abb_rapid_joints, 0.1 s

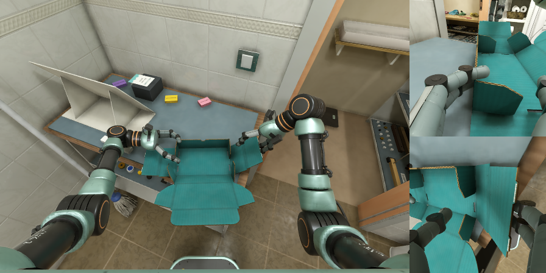R joints 21 9 101 43 -113 106, 507 -164 109, 6 51 -86, 5 -86 -50, 70, tips 0 -44 145, 12 43 147, -12 43 147. L joints 29 10 51 89 -93 -11, 558 98 68, 3 -99 -16, -100 -3 -1, 73, tips 0 88 138, 12 6 137, -12 -10 147. Torso joints 742. Base. Head 0 52. Camera 124 -1 657, 62 0 -79, 0 -100 0
T_ROB_R: MoveAbsJ [21.2,8.7,101.1,42.9,-113.5,105.6], vmax, fine, tool0;
T_ROB_R: g_MoveTo 69.5;
T_ROB_R: Set_thumb [0.0,-43.7,145.4];
T_ROB_R: Set_index [11.5,43.2,146.6];
T_ROB_R: Set_middle [-11.5,42.6,146.6];
T_ROB_L: MoveAbsJ [28.9,9.8,50.6,88.8,-92.8,-11.2], vmax, fine, tool0;
T_ROB_L: g_MoveTo 72.7;
T_ROB_L: Set_thumb [0.0,87.7,137.6];
T_ROB_L: Set_index [11.5,6.3,136.7];
T_ROB_L: Set_middle [-11.5,-10.4,147.4];
Set_torso [742.2];
Set_base [0.0,0.0,0.0];
Set_head [-0.1,52.0];

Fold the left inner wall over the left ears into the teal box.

T_ROB_R: MoveAbsJ [21.9,6.7,102.7,46.4,-113.0,108.3], vmax, fine, tool0;
T_ROB_R: g_MoveTo 69.3;
T_ROB_R: Set_thumb [0.0,-43.4,145.3];
T_ROB_R: Set_index [11.5,43.1,146.4];
T_ROB_R: Set_middle [-11.5,42.5,146.3];
T_ROB_L: MoveAbsJ [28.9,9.6,47.3,87.6,-92.9,-12.6], vmax, fine, tool0;
T_ROB_L: g_MoveTo 70.2;
T_ROB_L: Set_thumb [0.0,87.7,137.4];
T_ROB_L: Set_index [11.5,-3.0,142.4];
T_ROB_L: Set_middle [-11.5,3.3,141.6];
Set_torso [740.8];
Set_base [-0.1,0.1,0.0];
